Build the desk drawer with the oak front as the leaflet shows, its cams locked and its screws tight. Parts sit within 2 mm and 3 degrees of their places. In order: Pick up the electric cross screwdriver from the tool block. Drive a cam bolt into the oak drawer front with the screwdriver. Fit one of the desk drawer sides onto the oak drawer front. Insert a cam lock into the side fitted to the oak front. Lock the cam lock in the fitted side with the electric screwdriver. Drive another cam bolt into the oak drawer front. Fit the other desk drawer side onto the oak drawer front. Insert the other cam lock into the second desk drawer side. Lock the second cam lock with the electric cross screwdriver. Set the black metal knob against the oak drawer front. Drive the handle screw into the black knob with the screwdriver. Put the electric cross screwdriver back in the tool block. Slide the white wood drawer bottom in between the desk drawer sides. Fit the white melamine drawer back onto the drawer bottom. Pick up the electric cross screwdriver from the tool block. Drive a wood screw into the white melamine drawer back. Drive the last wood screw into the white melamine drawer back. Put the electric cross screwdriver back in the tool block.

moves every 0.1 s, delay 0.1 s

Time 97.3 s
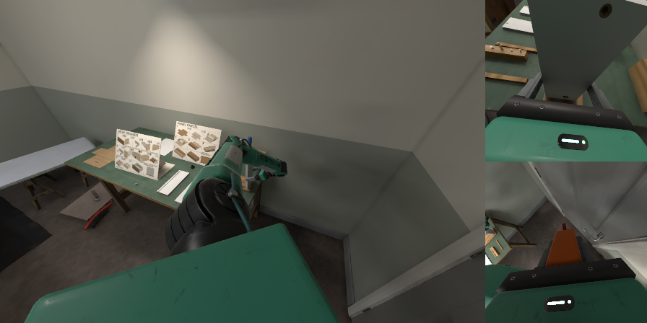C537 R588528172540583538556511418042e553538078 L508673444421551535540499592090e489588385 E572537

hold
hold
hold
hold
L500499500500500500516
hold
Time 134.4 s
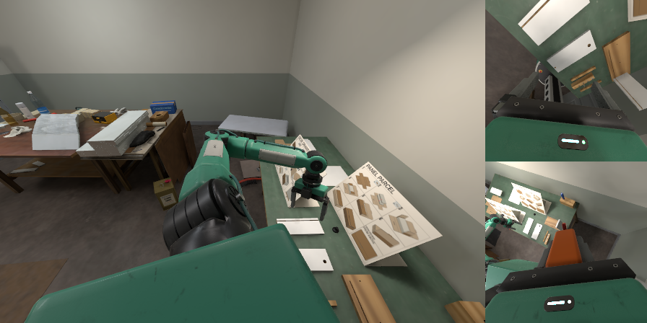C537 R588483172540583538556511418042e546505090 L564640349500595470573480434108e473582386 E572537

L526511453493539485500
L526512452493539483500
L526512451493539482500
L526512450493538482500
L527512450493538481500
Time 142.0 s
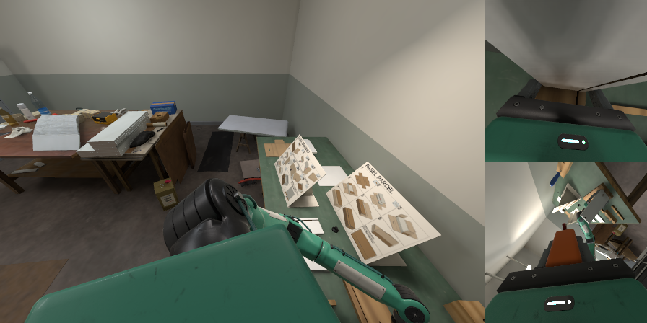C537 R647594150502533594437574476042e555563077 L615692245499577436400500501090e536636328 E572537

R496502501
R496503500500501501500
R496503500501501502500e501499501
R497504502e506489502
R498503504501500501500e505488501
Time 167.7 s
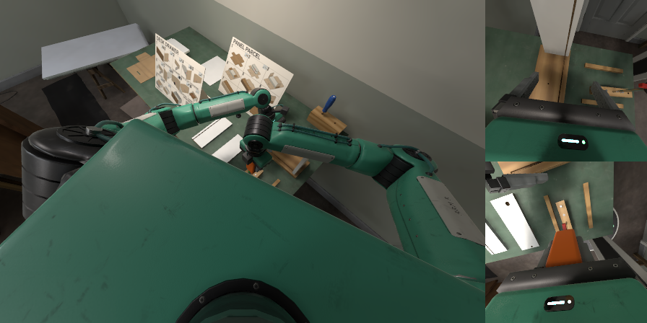C565 R509642314500600500563500422042e598593290 L540657347545576453428501431108e427615343 E528565

hold
hold
hold
hold
R500500498
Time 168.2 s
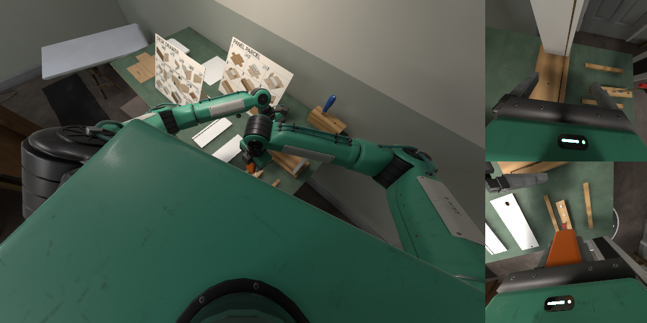C565 R509642314500600500563500422042e598593290 L540657347545576453428501431108e427615343 E528565

hold
hold
R500501499
R500500500
hold
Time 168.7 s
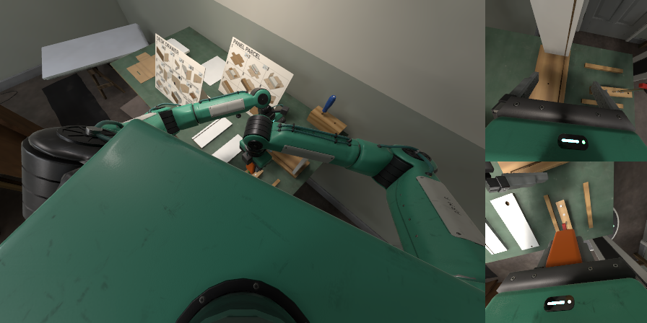C565 R509642314500600500563500422042e598593290 L540657347545576454428501431108e427615343 E528565

R501501499
R502500498
hold
R501500497
R500500498
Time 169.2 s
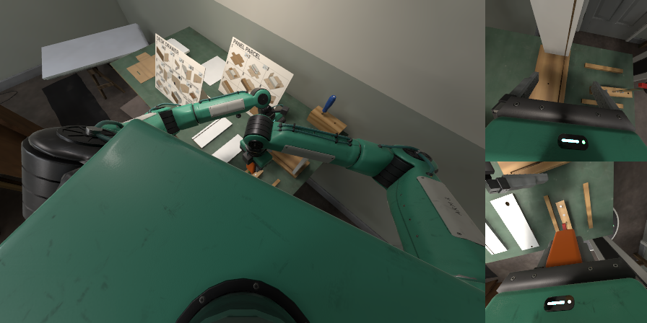C565 R509642314500600500563500422042e598593290 L540657347545576454428501431108e427615343 E528565

hold
hold
R500500499
hold
hold
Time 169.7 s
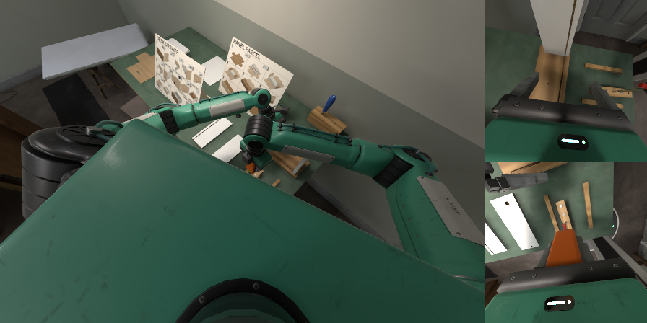C565 R509642314500600500563500422042e598593290 L540657347545576453428501431108e427615343 E528565

hold
hold
R500494499
R500486499
R500477499
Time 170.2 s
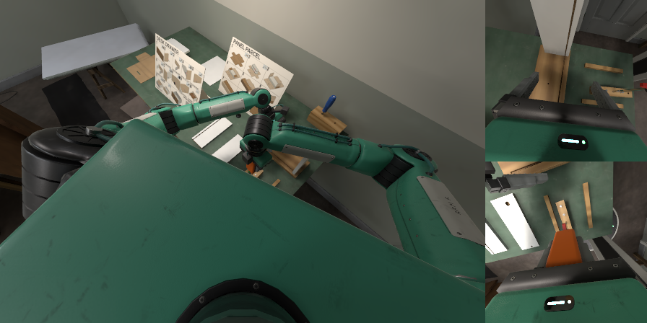C565 R509642314500600500563500422042e598593290 L540657347545576453428501431108e427615343 E528565

R500474498
R500481498
hold
hold
hold
L490489499
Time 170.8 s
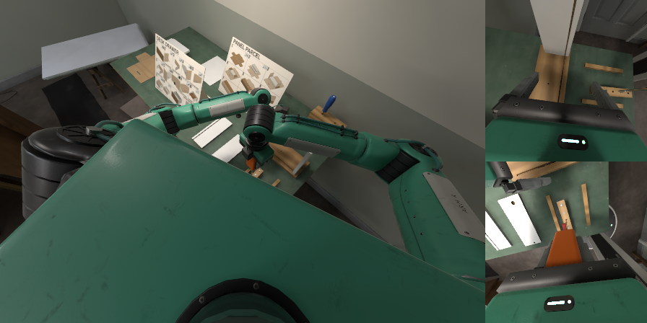C565 R509633314500600500563500422042e598590291 L540657347545576454428501431108e427615343 E528565

L479477499
L469467499
L464461498
L461458499
L462458499
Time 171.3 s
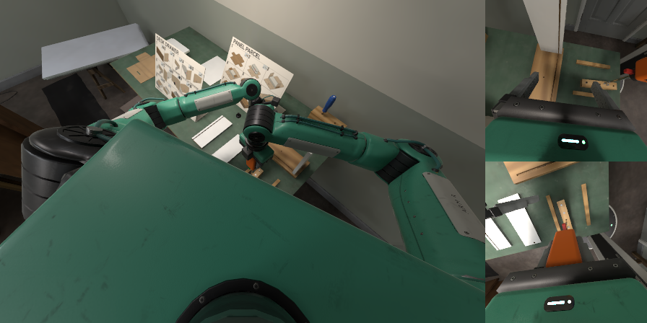C565 R509633314500600500563500422042e598590291 L530646347545576454428501431108e415609344 E528565

L461458498e466472501
L461458498500501501500
L461457499
L461458499
L462458499
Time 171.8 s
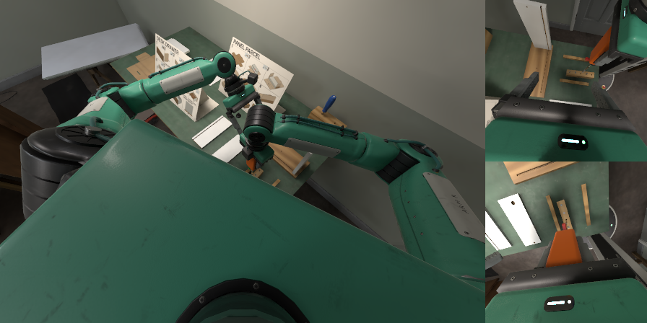C565 R509634314500600500563500422042e599590291 L507622347545577454428501431108e396594343 E528565

L462459498
L462458498
L461458498
L461458499
L462459499
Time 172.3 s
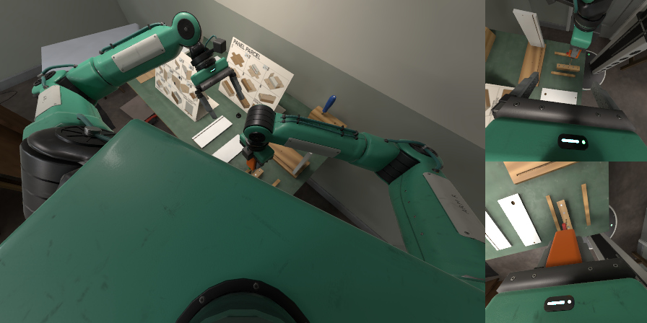C565 R509634314500600500563500422042e599590291 L486599348545577454428501431108e378577337 E528565

L470466498
L479476498
L489487499
hold
hold
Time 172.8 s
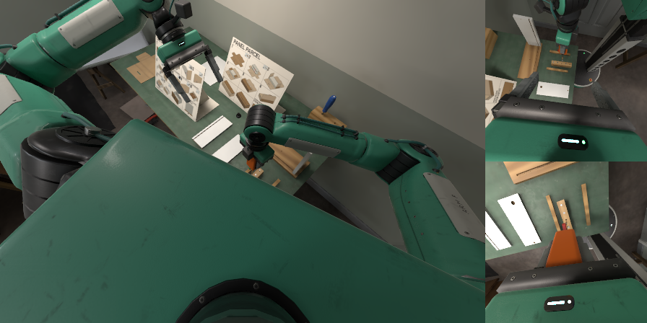C565 R509633314500600500563500422042e599590291 L472584348545577454428501431108e368563329 E528565

hold
hold
hold
L501499497
L502499496
hold
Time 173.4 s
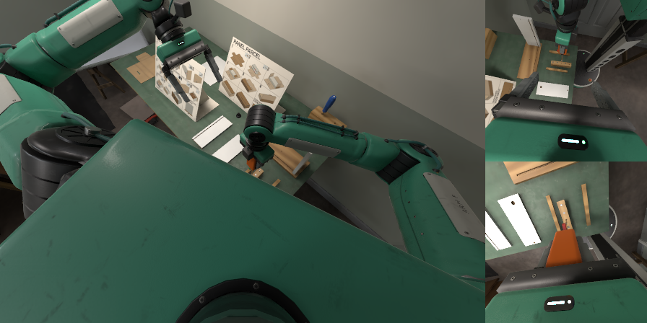C565 R509633314500600500563500422042e599590291 L472584348545576454428500431108e368563329 E528565

hold
hold
R501494502500492500500
R502489506499484500500
R502486510499476499500
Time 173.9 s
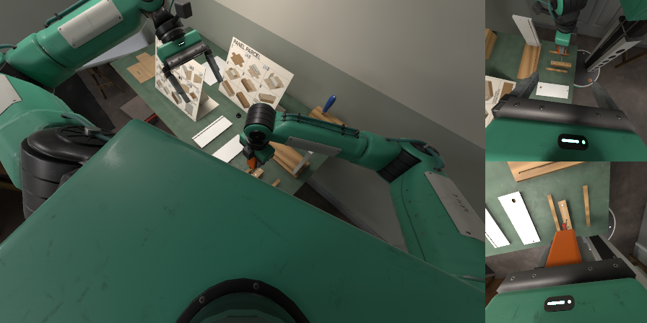C565 R510632315500600500569500428042e599589292 L472584347545576454428500431108e368563329 E528565

R503486512499470499500
R503487513498466500500
R504489513498466500500e500480507
R505490514498466500500
R505490514498466500500
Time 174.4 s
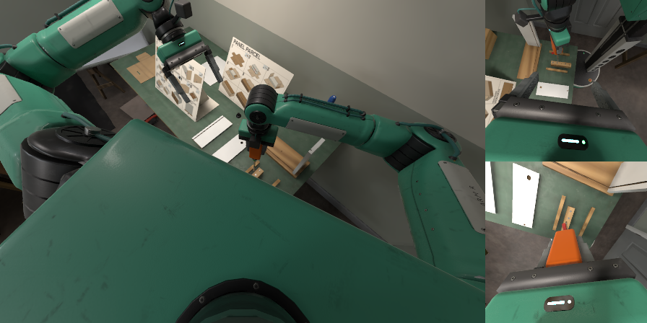C565 R511627322501600497596498472042e599579295 L472584347545576453428500431108e368563329 E528565

R504491514498466501500
R504492514499466501500
R504492514499466501500
R505492514498466501500
R505493515498466501500
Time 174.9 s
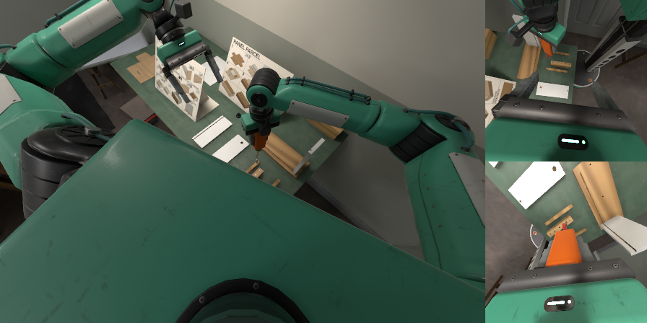C565 R513623331503600495592500540042e598572298 L472584347545576454428500431108e368563329 E528565

R506495515499466502500
R506495515499466502500
R507495515499465502500e498490503
R506496515499466502500e496490504
R506496515499466502500e496493503
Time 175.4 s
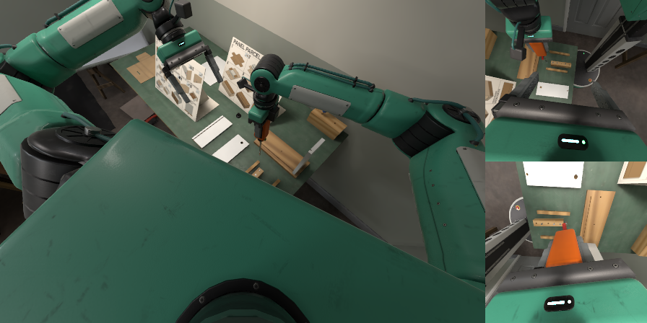C565 R516621340503600494549504587042e597568299 L472584347545576454428500431108e368563329 E528565

R507496515499466502500e496493503
R507497515499466502500
R507498515500466502500
R507498516500465502500
R508499516500466502500
